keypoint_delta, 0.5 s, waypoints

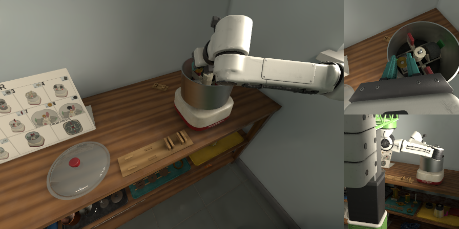R 101 291 496, -14 70 70, 98 0 20, 28. Base. Camera 1401, 0 75 66, 100 0 0

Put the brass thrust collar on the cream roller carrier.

R552507529543500509488500494
